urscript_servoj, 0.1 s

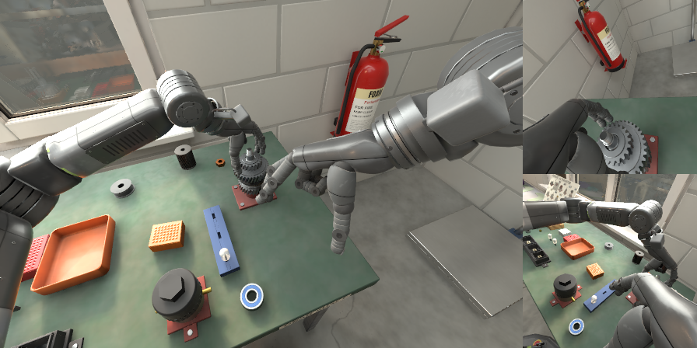R joints 117 41 -78 120 113 -59 33, 362 4 233, -35 23 -91, 54 84 0, 96, tips 15 -12 123, 24 106 124, 6 106 125, -10 40 66, -21 39 60. L joints 97 44 -71 101 74 -70 36, 584 127 131, -6 -13 -99, -92 39 0, 75, tips 15 -2 124, 24 -92 126, 7 -91 125, -10 -41 66, -22 -39 60. Torso joints 142. Base. Head 10 32. Camera 198 16 477, 69 15 -71, 17 -98 -4
servoj([2.0412, 0.7206, -1.3599, 2.1010, 1.9761, -1.0305, 0.5750]) # right
rq_move(0) # right
set_thumb([0.015, -0.012, 0.123]) # right
set_index([0.024, 0.106, 0.124]) # right
set_middle([0.006, 0.106, 0.125]) # right
set_ring([-0.010, 0.040, 0.066]) # right
set_little([-0.021, 0.039, 0.060]) # right
servoj([1.6950, 0.7695, -1.2471, 1.7667, 1.2881, -1.2218, 0.6349]) # left
rq_move(57) # left
set_thumb([0.015, -0.002, 0.124]) # left
set_index([0.024, -0.092, 0.126]) # left
set_middle([0.007, -0.091, 0.125]) # left
set_ring([-0.010, -0.041, 0.066]) # left
set_little([-0.022, -0.039, 0.060]) # left
set_torso([0.142])
set_base([0.000, 0.000, 0.0000])
set_head([0.1754, 0.5579])

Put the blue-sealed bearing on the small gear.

servoj([2.0342, 0.7120, -1.3612, 2.1040, 1.9680, -1.0271, 0.5572]) # right
set_thumb([0.015, -0.007, 0.124]) # right
set_index([0.024, 0.103, 0.125]) # right
set_middle([0.006, 0.104, 0.125]) # right
servoj([1.7021, 0.7698, -1.2427, 1.7629, 1.2964, -1.2290, 0.6299]) # left
rq_move(56) # left
set_little([-0.021, -0.039, 0.060]) # left
set_base([0.000, 0.000, -0.0002])
